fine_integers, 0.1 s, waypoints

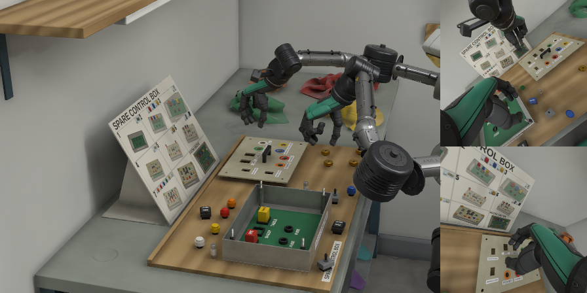R 662 -38 186, 0 -1 -100, 88 -47 1, 26, tips 15 26 124, 24 68 125, 6 67 125, -10 40 66, -21 39 60. L 449 97 207, -5 -8 -100, -99 12 4, 32, tips 16 -23 124, 23 -70 125, 7 -70 125, -10 -40 66, -21 -39 60. Base. Camera 162 1782 898, 29 -88 -38, -95 -31 -2
66153,-3781,18597,26910,16058,-44,2633,1491,2618,12413,2416,6781,12549,619,6720,12495,-969,4029,6571,-2144,3898,5969,44853,9696,20666,20218,-22860,329,3221,1558,-2298,12407,2350,-7017,12484,668,-7022,12514,-972,-4010,6572,-2100,-3912,5959,0,0,0

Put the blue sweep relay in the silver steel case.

66113,-3738,18537,26913,16054,-43,2581,1512,2698,12365,2536,6792,12548,622,6714,12497,-973,4038,6538,-2124,3891,5966,43888,8125,20866,19859,-24205,-52,3204,1525,-2301,12436,2347,-7022,12483,731,-6969,12467,-975,-4009,6585,-2072,-3915,5963,-6,21,12
